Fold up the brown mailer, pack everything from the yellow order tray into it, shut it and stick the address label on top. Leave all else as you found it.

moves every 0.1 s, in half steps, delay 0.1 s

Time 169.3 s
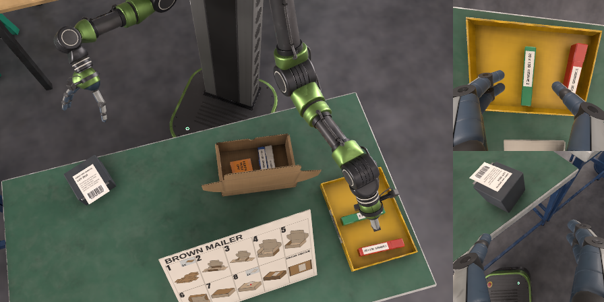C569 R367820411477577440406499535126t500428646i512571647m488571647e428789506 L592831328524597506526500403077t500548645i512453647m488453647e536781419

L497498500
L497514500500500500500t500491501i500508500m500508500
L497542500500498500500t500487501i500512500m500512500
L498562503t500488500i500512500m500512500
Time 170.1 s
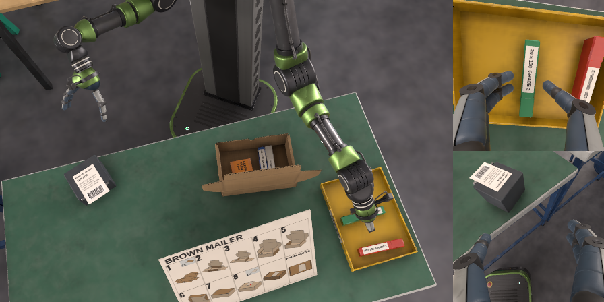C569 R367820411477577440406499535126t500428646i512571647m488571647e427789506 L592843328524597507527500404048t500533646i512467647m488467647e536781419

L499518502t500495500i500505500m500505500
Li500504500m500504500
Lt500492498i500506499m500506499
Lt500499500i500502500m500502500
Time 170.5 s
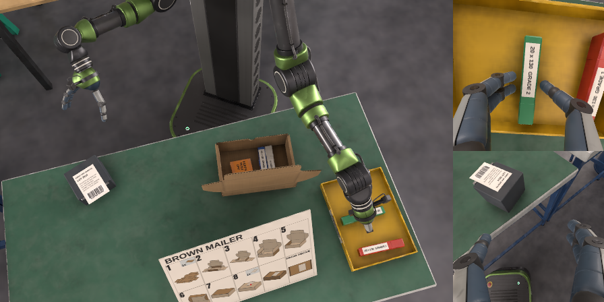C569 R367820411477577440406499535126t500428646i512571647m488571647e427789506 L592846328524597507527500404037t500527645i512473646m488473646e536781418

Lt500501500
L500498503t500498501i500503501m500503501
Li500504500m500504500
Lt500496500i500505500m500505500
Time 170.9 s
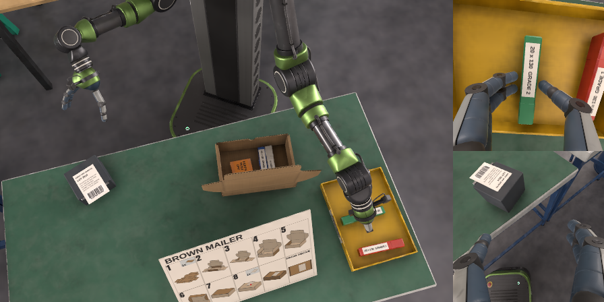C569 R367820411477577440406499535126t500428646i512571647m488571647e427789506 L592846328524597507527500404031t500524645i512476647m488476647e536781418

Lt500495500i500505500m500505500
Lt500495500i500505500m500505500
Lt500501500i500505500m500505500
Lt500499500i500501500m500501500
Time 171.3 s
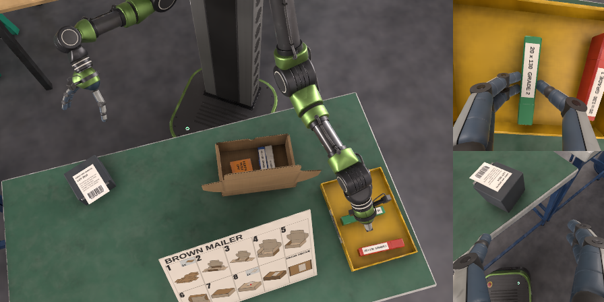C569 R367820411477577440406499535126t500428646i512571647m488571647e427789506 L592846328524597507527500404023t500521646i512481647m488481647e536781418

Lt500490497i500506498m500507498
Lt500481492i500512495m500513495
L499498502t500476489i500517493m500518493
Li500517493m500518493
Li500518493
